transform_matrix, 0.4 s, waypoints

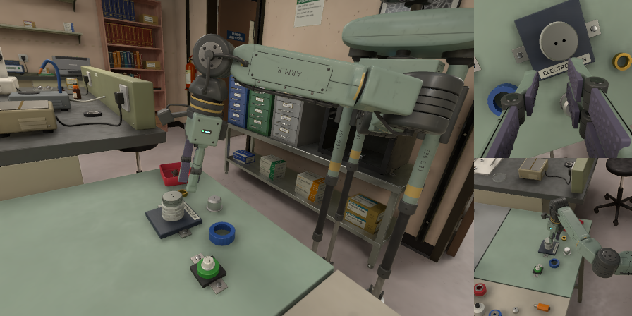R 807 -196 104, 15 -13 -98, -48 -88 5, 29. Camera 1071 175 333, -69 -63 -36, -69 72 6
matrix: 0.867 -0.476 0.147 0.807 -0.460 -0.878 -0.130 -0.196 0.191 0.045 -0.981 0.104; gripper: 0.029

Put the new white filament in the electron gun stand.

matrix: 0.929 -0.368 0.030 0.867 -0.368 -0.929 -0.030 -0.071 0.039 0.017 -0.999 0.090
